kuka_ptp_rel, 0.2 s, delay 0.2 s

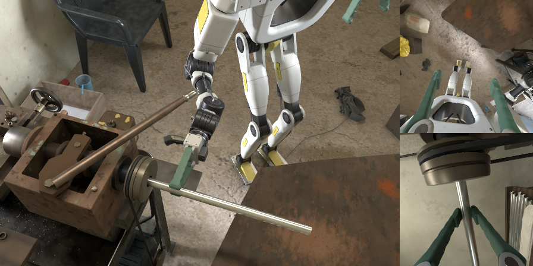R joints 11 18 23 109 25 -24 100, 514 -727 1098, 70 -71 0, 0 0 -100, 23. L joints 163 3 -97 104 -69 51 -162, 354 -17 1349, 0 0 -100, 0 -100 0, 124. Torso joints 531. Camera 1008 -881 2025, -55 26 -80, 44 90 -1

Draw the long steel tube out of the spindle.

R: PTP_REL {A1 2.12, A2 -1.23, A3 -1.70, A4 -0.91, A5 1.49, A6 0.44, A7 -2.33}
R: GRIP(0.0)
